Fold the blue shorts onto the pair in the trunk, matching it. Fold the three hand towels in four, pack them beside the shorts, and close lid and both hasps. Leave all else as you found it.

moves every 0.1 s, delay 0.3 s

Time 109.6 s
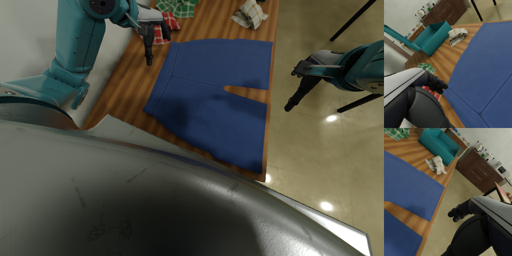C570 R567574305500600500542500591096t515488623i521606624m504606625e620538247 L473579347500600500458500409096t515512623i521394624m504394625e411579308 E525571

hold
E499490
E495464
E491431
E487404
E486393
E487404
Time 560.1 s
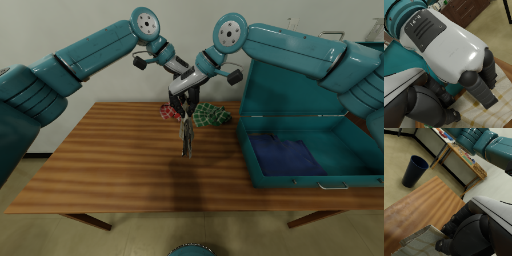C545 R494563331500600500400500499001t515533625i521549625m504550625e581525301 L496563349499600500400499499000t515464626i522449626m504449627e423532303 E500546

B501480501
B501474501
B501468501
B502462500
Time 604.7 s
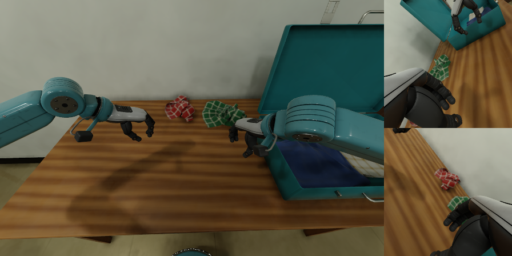C545 R539587318500600499465501594050t515514625i521579625m504579625e617554275 L459584326507600504418508444020t515471624i521436625m504436625e378551269 E500546

Re497513502 L500500500501500500500
hold
L500501499
hold
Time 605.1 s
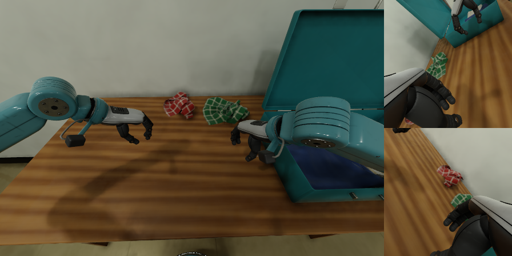C545 R539584313500600499465501593050t515514625i521579625m504579625e615559273 L459581322507600504418508444020t515471624i521436625m504436625e378555267 E500546

R500501501i500501500m500501500
R498500507
R496500516
R494502527500501500500
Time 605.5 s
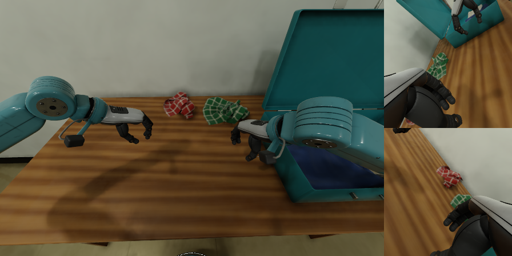C545 R539584313500600500465500593050t515514625i521579625m504579625e615560273 L459581322507600505418509444020t515471624i521436625m504436625e378555267 E500546

R492503535500502500500
R491503539
R491504540501501499500
R491505540501502499500
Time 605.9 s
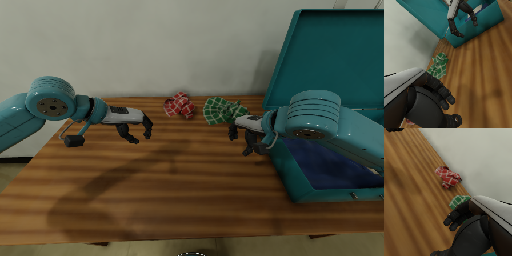C545 R537584320500600499465501594051t515514625i521580625m504580625e612560276 L459581322507600505418509444020t515471624i521436625m504436625e378555267 E500546

R491506539
R491506539501502500500
R491507539e480498514
R491509539501502500500e479497514
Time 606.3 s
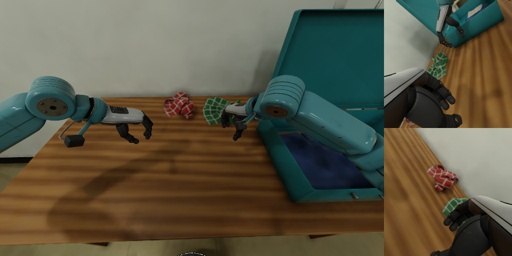C545 R533586336501600499467501594051t515514625i521580625m504580625e604561283 L459581322507600505418509444020t515471624i521436625m504436625e378555267 E500546

R491509539
R490510539501502500500
R490511539501502500500
R491515537501502500500
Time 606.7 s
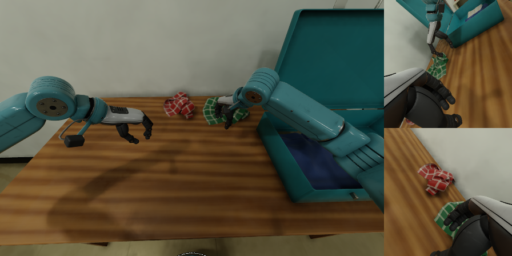C545 R530589352501600499470501595051t515514625i521580625m504580625e595561290 L459581322507600505418509444020t515471624i521436625m504436625e378555267 E500546

R492518535501502500500
R493519532
R493518528501501500500
R494515521501502501500
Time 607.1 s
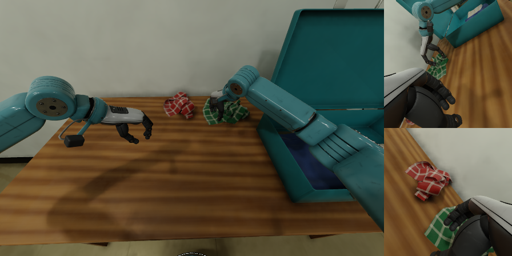C545 R526594368501600499472501596051t515514625i521580625m504580625e583560295 L459581322507600505418509444020t515471624i521436625m504436625e378555267 E500546

R496512515
R498507509
hold
R500500501
